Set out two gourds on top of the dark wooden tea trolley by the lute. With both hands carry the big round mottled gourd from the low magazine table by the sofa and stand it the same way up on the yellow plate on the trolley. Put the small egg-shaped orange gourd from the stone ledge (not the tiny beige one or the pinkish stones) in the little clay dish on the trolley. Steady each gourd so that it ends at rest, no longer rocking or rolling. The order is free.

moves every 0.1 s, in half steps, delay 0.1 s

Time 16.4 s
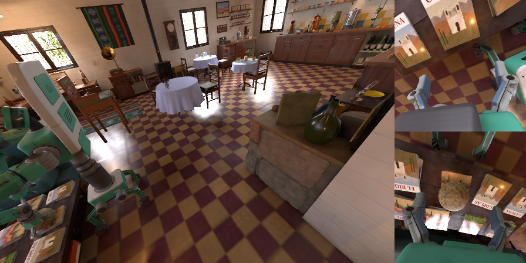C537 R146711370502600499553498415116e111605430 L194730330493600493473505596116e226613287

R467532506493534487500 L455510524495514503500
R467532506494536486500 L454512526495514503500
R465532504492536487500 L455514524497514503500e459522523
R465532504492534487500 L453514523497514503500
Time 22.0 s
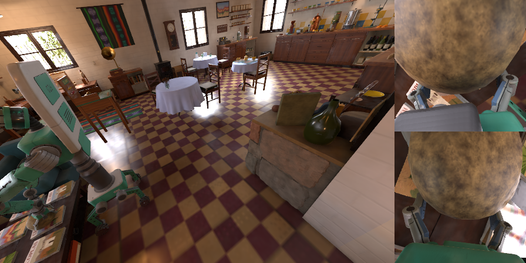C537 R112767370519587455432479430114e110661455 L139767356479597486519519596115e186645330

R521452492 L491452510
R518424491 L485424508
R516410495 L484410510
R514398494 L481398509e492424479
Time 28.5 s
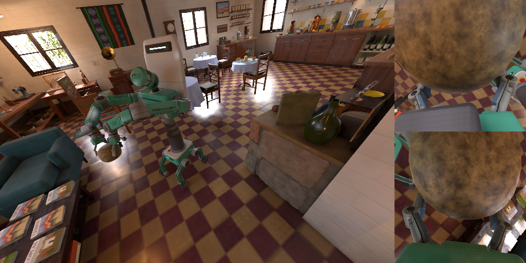C537 R288665440534588465460480411114e258597540 L319665437486597479485519597114e400582428

B424517519
B425517518
B426517518
B428517517
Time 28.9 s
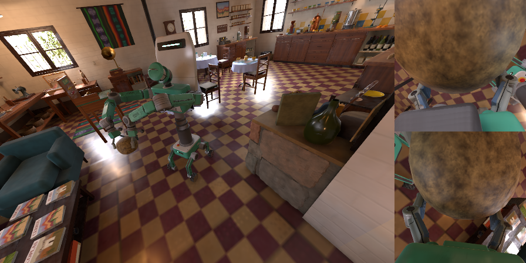C537 R318665456535588467464480409114e282597554 L348665454487597478480519596114e430582450

B430516517
B431516517
B433515517
B435515516
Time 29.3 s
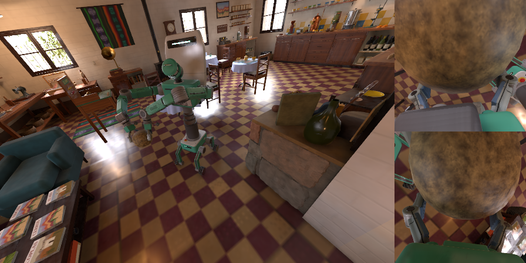C537 R348665474537587469470480407114e309597572 L378665474488597477474519595114e464582477

B437515515
B439515514
B441514514
B443513514
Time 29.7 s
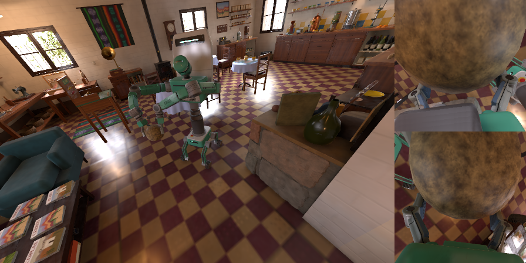C537 R367665488538587470473480406114e323598582 L398665488489597477471519594114e481582492

B446512513
B449512512
B452512512
B455511511
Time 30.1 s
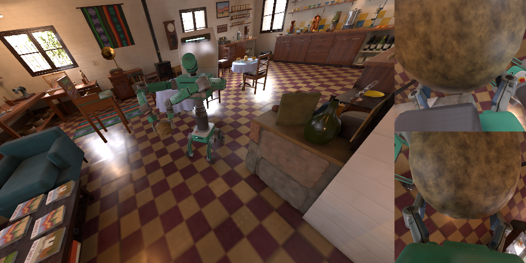C537 R389665503540587472477480405114e343598597 L419665505490597476467519592114e504582515

B457510510
B460509510
B464509509
B467508508
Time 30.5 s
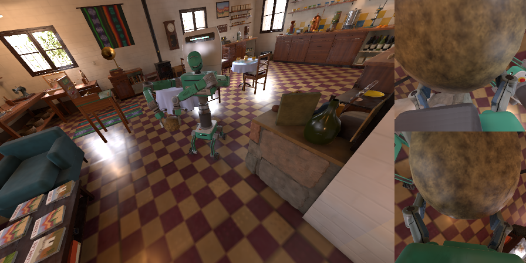C537 R403665514540587473480480404114e354597607 L433665517490597476464519591114e518582529

B470507507
B474506507
B477506506
B480505505
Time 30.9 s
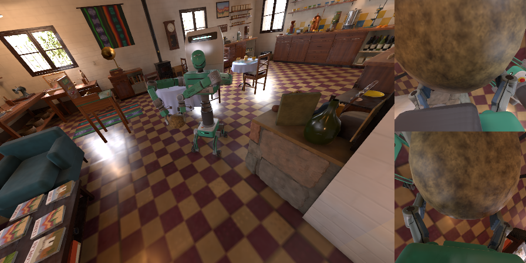C537 R411665521541587474481480404114e360597612 L441665524491597476463519591114e525582537

B484504503
B488503503
B492502502
B495501501
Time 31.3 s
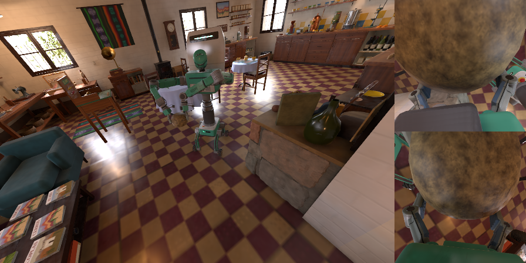C537 R417665525541587474482480404114e365597617 L447665529491597476462519590114e531582544

hold
B498502501
B495506502
B492510503
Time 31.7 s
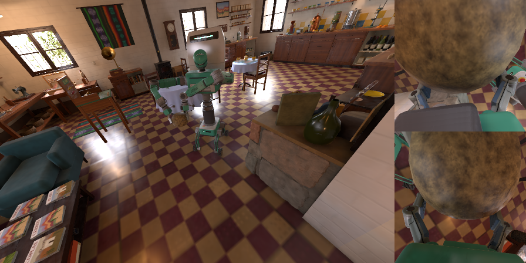C537 R417665526541587474483480404114e366597617 L447665529492597476462519590114e532582544

B489513504
B486517505
B483520506
B480523507
